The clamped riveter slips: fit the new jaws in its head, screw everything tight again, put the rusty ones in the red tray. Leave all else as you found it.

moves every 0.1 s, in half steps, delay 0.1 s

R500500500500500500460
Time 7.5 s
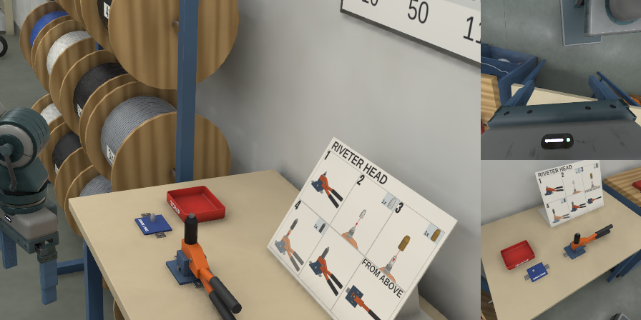C523 R429652475500600500433500574110e345570483

R506500514500504500460
R518500536500512500460
R533502567500526500500
R545502595500542500500
R553502613500558500500
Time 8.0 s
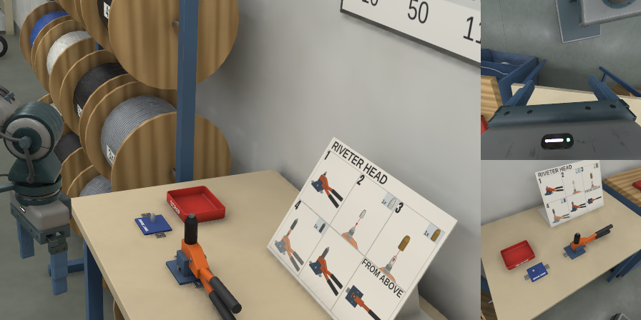C523 R434652485500600499443500582107e348569485

R557502620500570500460
R558502622501580499480
R558502622501590499500
R557502620501598499500
R558504622501602499500
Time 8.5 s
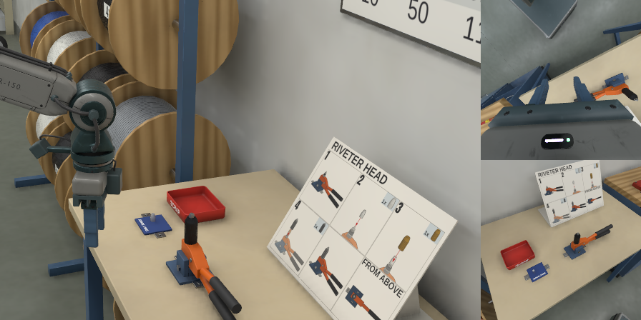C523 R449652515500600499509501600050e365570493

R558504622501604499500
R558504622501606499500
R558506622501604499500
R558506622501600499500
R557510620501594499500
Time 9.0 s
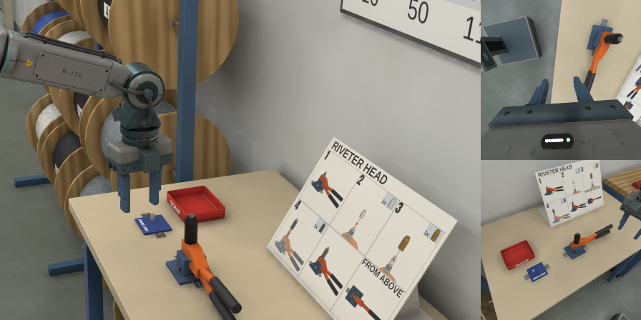C523 R464653547500600499585501553050e384576509

R558512619501586499500
R557520617501574499500
R557528614501564499500
R546534594501548499500
R531540563501532499500
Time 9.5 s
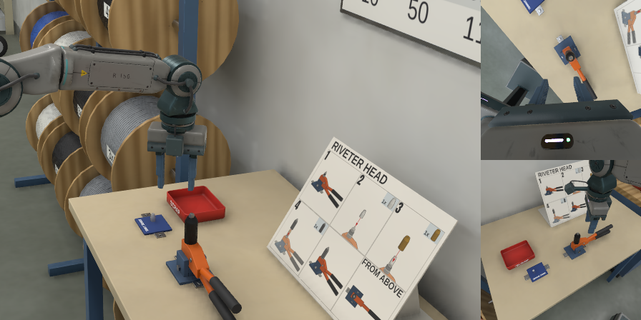C523 R479658576500600500599500488050e401593531

R515530531501518499500
R507514510
hold
R501500499
hold
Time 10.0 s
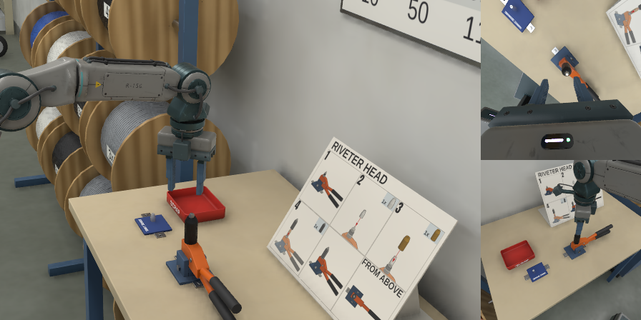C523 R482663583500600500597500477050e406601537

R507510496
R518526492
R522546491
R518562492
R507574496
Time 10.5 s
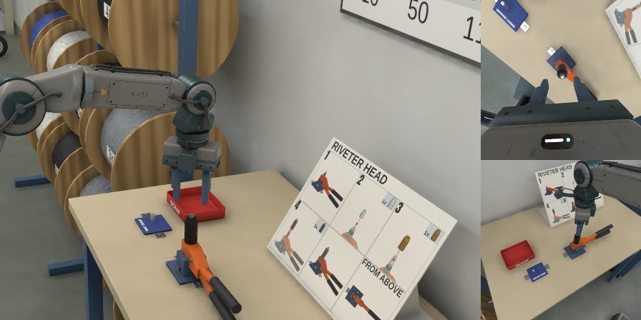C523 R485670581500600500597500477050e408603537

R501578499
R500570500
R500560500
R500538500
R500518500
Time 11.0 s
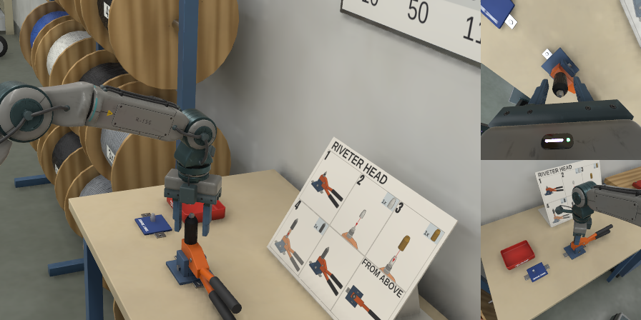C523 R486688581500600500597500477050e411607540

hold
hold
R500500500500500500460
R500500500500500500460
R499500499500500500460
R501498499500500500473
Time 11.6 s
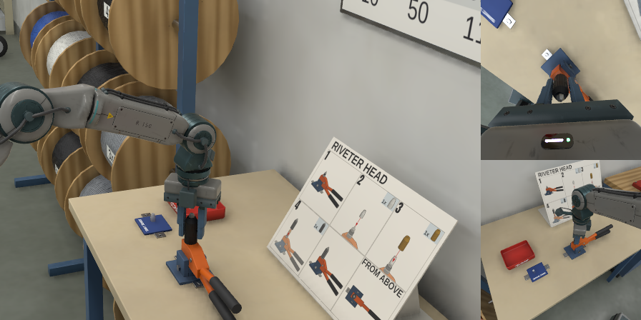C523 R486689581500600500597500477027e411607540

hold
R501498499500470500500
R501500499500420500500
R501500499500386500500
R501500499500374500500
